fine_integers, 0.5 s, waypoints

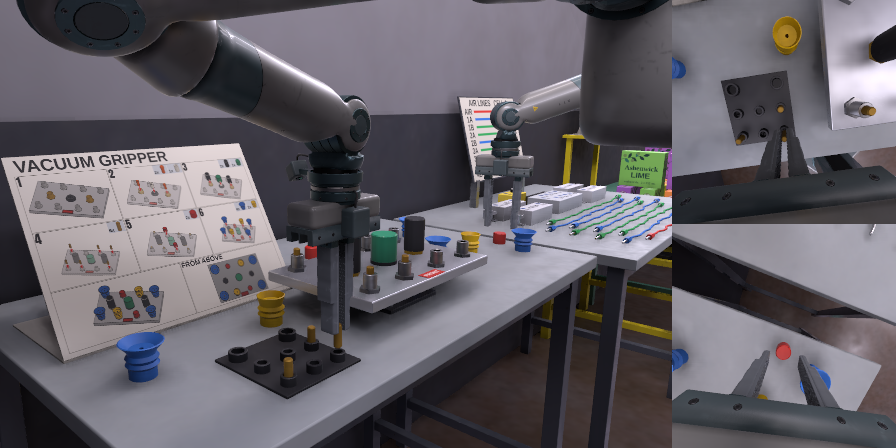R 490 -472 55, 0 0 -100, -98 -21 0, 52. L 351 286 57, 0 0 -100, 0 -100 0, 10. Base. Camera -118 797 340, 66 -72 -21, -74 -68 0
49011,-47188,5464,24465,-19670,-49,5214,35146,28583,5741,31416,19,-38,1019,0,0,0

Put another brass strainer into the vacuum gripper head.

49006,-47206,5474,24467,-19675,-55,5214,39044,15002,15916,31424,24,-73,19,-3,4,-1
